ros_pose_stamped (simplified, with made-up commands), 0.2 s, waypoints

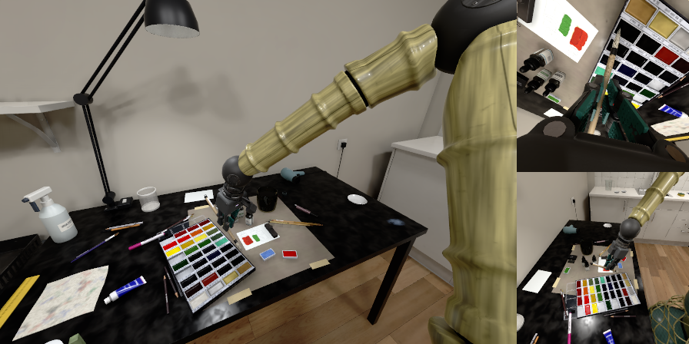R 662 -86 134, 30 16 -94, -52 85 -1, 10. Base. Camera 138 -30 560, 86 -29 -42, -32 -95 0
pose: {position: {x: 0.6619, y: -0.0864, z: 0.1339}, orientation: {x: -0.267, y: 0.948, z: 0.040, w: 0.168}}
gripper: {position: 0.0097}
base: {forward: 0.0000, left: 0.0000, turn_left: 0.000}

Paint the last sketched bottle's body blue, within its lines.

pose: {position: {x: 0.6708, y: 0.0023, z: 0.1347}, orientation: {x: -0.316, y: 0.932, z: 0.053, w: 0.168}}
gripper: {position: 0.0001}
base: {forward: 0.0004, left: 0.0000, turn_left: -0.001}
